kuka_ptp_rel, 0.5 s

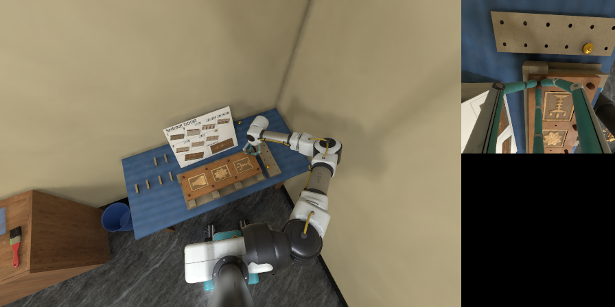R joints 76 41 -106 90 84 -62 -115, 575 -212 81, -5 9 -99, -97 23 7, 10, tips 0 -10 199, 11 7 199, -10 7 199. Torso joints 530. Base. Camera 37 -17 1233, 43 -5 -90, -13 -99 0

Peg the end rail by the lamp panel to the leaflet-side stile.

GRIP(17.3)
SET_thumb({thumb_x 0.0, thumb_y -5.8, thumb_z 0.8})
SET_index({index_x 4.9, index_y 2.7, index_z 1.3})
SET_middle({middle_x -4.9, middle_y 2.8, middle_z 1.4})
